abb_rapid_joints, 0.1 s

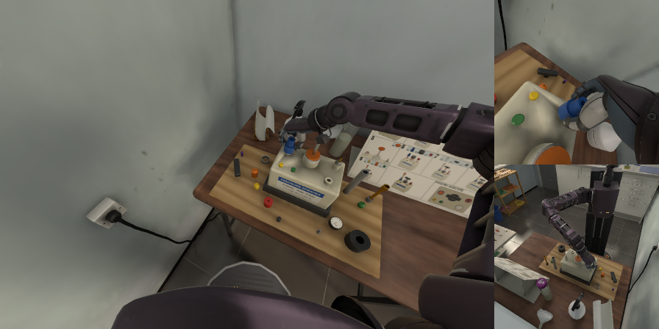R joints 101 43 -113 96 107 -37 -16, 531 -85 193, 0 1 -100, 49 87 0, 36, tips 13 15 105, 20 63 106, 5 64 106, -9 34 56, -18 33 50. Torso joints 648. Base. Camera 124 7 610, 59 8 -80, 12 -99 0
MoveAbsJ [100.6,42.7,-113.3,96.0,106.6,-37.0,-16.0], vmax, fine, tool0;
g_MoveTo 36.1;
Set_thumb [13.0,15.0,104.7];
Set_index [20.4,63.3,105.6];
Set_middle [5.4,64.1,105.7];
Set_ring [-8.6,33.8,55.6];
Set_little [-17.7,33.2,50.0];
Set_torso [648.2];
Set_base [0.0,0.0,0.0];

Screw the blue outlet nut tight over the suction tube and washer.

MoveAbsJ [100.7,42.8,-113.5,96.3,106.3,-36.9,-15.6], vmax, fine, tool0;
g_MoveTo 29.4;
Set_thumb [13.0,19.5,104.7];
Set_index [20.4,58.8,105.6];
Set_middle [5.4,59.5,105.7];
Set_ring [-8.6,33.8,55.5];
Set_little [-17.8,33.3,49.8];
